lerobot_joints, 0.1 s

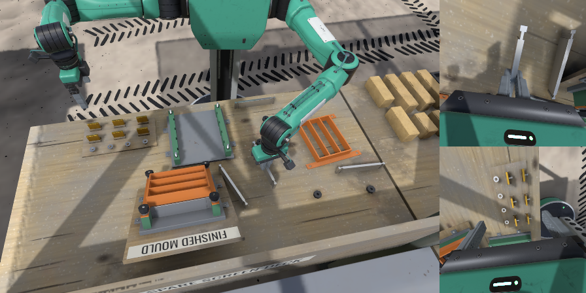R joints 109 72 -89 95 -82 108 -76, 538 -496 277, 0 0 -100, -98 -18 0, 110. L joints 88 22 -89 69 87 -89 -113, 724 123 97, 1 1 -100, 34 -94 0, 10. Torso joints 606. Base. Camera 1188 -58 953, -54 2 -84, 1 100 1
{"right_j1.pos": 108.7, "right_j2.pos": 72.0, "right_j3.pos": -89.1, "right_j4.pos": 95.5, "right_j5.pos": -82.4, "right_j6.pos": 107.8, "right_j7.pos": -75.9, "right_grip.pos": 100, "left_j1.pos": 87.8, "left_j2.pos": 21.7, "left_j3.pos": -88.9, "left_j4.pos": 68.7, "left_j5.pos": 87.0, "left_j6.pos": -89.2, "left_j7.pos": -113.3, "left_grip.pos": 9, "t1.pos": 606.3, "forward.pos": 0.0, "left.pos": 0.0, "turn_left.pos": 0.0}

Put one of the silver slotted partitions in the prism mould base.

{"right_j1.pos": 108.8, "right_j2.pos": 71.9, "right_j3.pos": -89.0, "right_j4.pos": 95.4, "right_j5.pos": -82.3, "right_j6.pos": 108.0, "right_j7.pos": -75.9, "right_grip.pos": 100, "left_j1.pos": 89.7, "left_j2.pos": 21.6, "left_j3.pos": -88.4, "left_j4.pos": 75.3, "left_j5.pos": 88.8, "left_j6.pos": -91.5, "left_j7.pos": -96.7, "left_grip.pos": 0, "t1.pos": 604.6, "forward.pos": -0.1, "left.pos": 0.0, "turn_left.pos": 0.0}
